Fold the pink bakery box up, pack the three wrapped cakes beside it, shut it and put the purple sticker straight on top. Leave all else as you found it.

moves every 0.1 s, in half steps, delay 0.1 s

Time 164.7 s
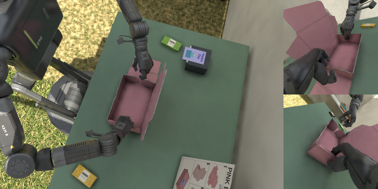C571 R491777303519598503534491594004t515540623i522558624m507559623r490543555l478542551e404716261 L506765365479594474455514588018t517477606i517430608m506456574r490460566l479461560e474719470

L495508495494540499500
L495508495495538497500
L497506494495534497500
L497504496496524499500
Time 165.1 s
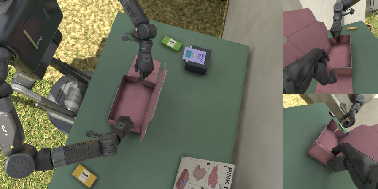C571 R491777303519598503534491594004t515540623i522558624m507559623r490543555l478542551e404716261 L506767364474594476481519596020t517477606i517429608m506456575r490460566l478461560e477719465

hold
hold
hold
L502520500502498500500t501495500i501505500
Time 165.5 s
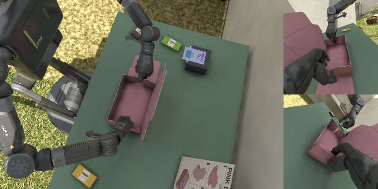C571 R491777303519598503534491594004t515540623i522558624m507559623r490543555l478542551e404716261 L505768364472593478491521597020t517477606i517429608m506456575r490460566l478461560e478720463

L504540499
L502542498i500505500
L500532500t500498500i500505500
L500520502i500505500
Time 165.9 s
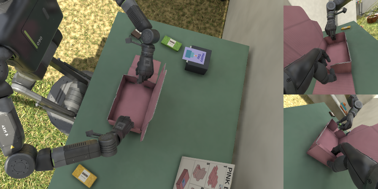C571 R491777303519598503534491594004t515540623i522558624m507559623r490543555l478542551e404716261 L506774364472594478491520598013t518473606i518434608m506456575r490460566l478461560e477722460

L498512500t500498500
L494514503t500497500
L493516505
L493516505t500498499i501503499m500500499r500499499
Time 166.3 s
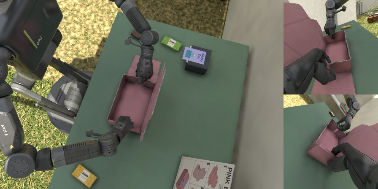C571 R491777303519598502534491594004t515540623i522558624m507559623r490543555l478542551e404716261 L506776364473594477491521597008t518470607i518438608m506456575r490460566l478461560e476723460

L493516505t500495497i501507497m500500497r500500497l501500497
Lt501493496i502508496m500500497
Rt501527487 Lt500500501i499498501m500500501r500500502l500500501
Lr500500503l500500502
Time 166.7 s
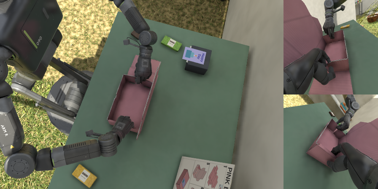C571 R491777303519598503534491594004t515540623i522558624m507559623r490543555l478542551e404716261 L504778364474594477491521597000t518465604i519444605m506456572r490460563l479461557e475724461

hold
Lr500499503
Lt500496500i501505500r500499501
Lt500495500
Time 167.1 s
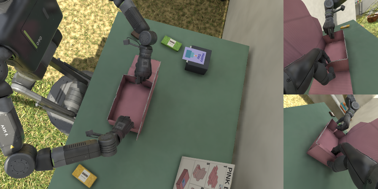C571 R491777303519598502534491594004t515540623i522558624m507559623r490543555l478542551e404716261 L504777364474594477491521597004t517467606i518439608m506456573r490461566l478461559e475724461

hold
Li500505500
Li500505500
Lt500499500
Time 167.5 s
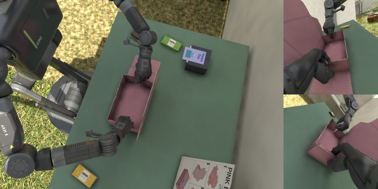C571 R491777303519598502534491594004t515540623i522558624m507559623r490543555l478542551e404716261 L504777364474594477491521597000t518462606i519445608m506456574r490460566l478461559e475724461

Lt500501499i500502499
Lt501496497i501505496m500500498r500499498l501500498
L500510502502500500500t501492494i502509493m500500497r501500497
L502510502501500496500t501490494i502510493m500500497l501500497
L502510502499500492500t501489495i502510494m500500497r500500497
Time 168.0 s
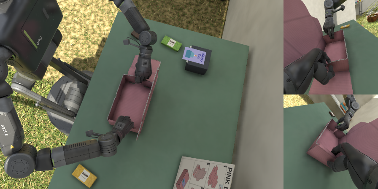C571 R491777303519598503534491594004t515540623i522558624m507559623r490543555l478542551e404716261 L504778364475594477491521597000t518462605i519447607m506456572r490460564l479461558e475724461

L504510501499500490500t501490495m500500497r500500497l501500498
L504510501497500492500m500500497r500500497l500500498
L502508500497500490500i502511493m500500497r500499497l500500498
L502508498499498492500
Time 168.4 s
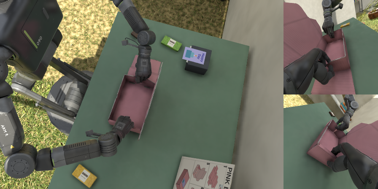C571 R491777303519598502534491594004t515540623i522558624m507559623r490543555l478542551e404716261 L505779364482595475493524597000t518462605i519447608m506456568r490460560l479461555e474724462

L500506498499498496500m500500497r500499498l500499498
hold
Lm500499498r500499498l500499498
hold
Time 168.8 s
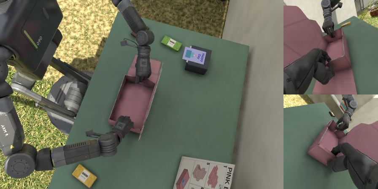C571 R491777303519598503534491594004t515540623i522558624m507559623r490543555l478542551e404716261 L506779364486596474493525597000t518462605i520447608m506456564r490459558l478460553e473725463

R498510500498502502500 L498504500500500502500t501486493i502515490m500499499r499499499l500499499
R499514506499504504500 L498504500503500506500t502484491i503517487r499498499
R499520508497506510500 L498504500503500508500l500499500
R501524504499504518500 Lt503483491i504518487
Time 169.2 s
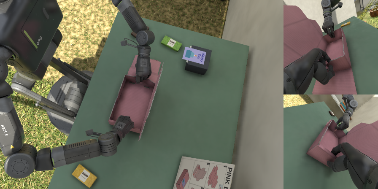C571 R491777303518598502536492593004t515539623i522557624m507559623r490543555l478542551e404716261 L506779364485596475493524597000t518462605i519447608m506455563r490458556l478459551e473725463

R502528502501500524500t505530485 L498506498
R502530500506500529500
R502532498508500527500
R499532496507502519500
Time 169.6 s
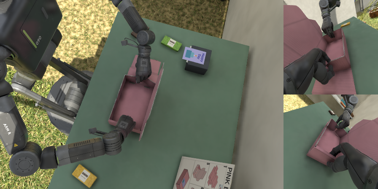C571 R491777303506600502537496593004t514537624i522555624m507557623r490543554l478542550e409716262 L506779365483595475493524597000t517461605i519447608m506455563r489457556l478459551e473725462

R499532496504502514500
hold
hold
L496508503503500508500
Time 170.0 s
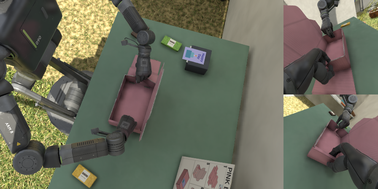C571 R491777303502600503537497593004t514537624i522555624m507556623r490543553l478542550e411716263 L506779365483595475493524597000t518461605i519447608m506455563r489457556l478459551e473725462

L497506506504500512500e505494503
L497506505503500510500
hold
L496508501501500504500
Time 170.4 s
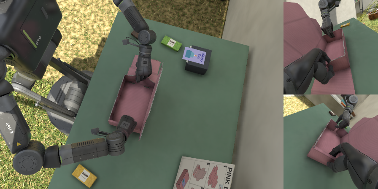C571 R491777303502600503537497593004t514537624i522555624m507556623r490543553l478542550e411716263 L505779366479595476492522597000t518461605i519447609m506455563r489457556l478459551e474724462

hold
hold
R497540496
R495546495506502513500 Li505518485
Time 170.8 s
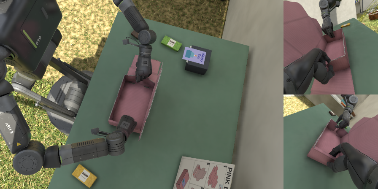C571 R491777303502600503537497593004t514537624i522555624m507556623r490543553l478542550e411716263 L505779366478595476491522597000t518461605i519447609m506455563r489457556l478459551e474724462

R495548495
hold
hold
R495538497504504512500t504527488i499492496m499493496
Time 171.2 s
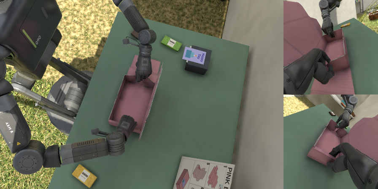C571 R491777304502600503536496593004t514536624i522554623m507556623r490543553l478542550e412716263 L505779366478595476491522597000t518461605i519447608m506455563r489457556l478458551e474724462

R496526499503504508500t501511497i500497499m499497499r500500501
R496516501503502504500t500499500i500501500m500501500r500500501
R496504501502502502500t500499500r500500499
R496494501502502500500t500498500i500502500m501502500r499500500
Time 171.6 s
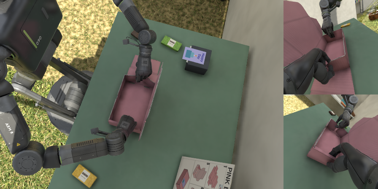C571 R491777303503600502537497593006t514535624i522555624m507557623r490543553l478542550e411716263 L505779366478595476491522597000t518461605i519447608m506455563r489457556l478459551e474724463

R498484502t500498500i500502500m500502500r500500499
R500476502500500500500t500495499i500505500m500505500r500499501l500500501
R500478502t501490500i501511501m500510501r500499503l501497503
R500488500t501492500m500508502r500498507l501498505
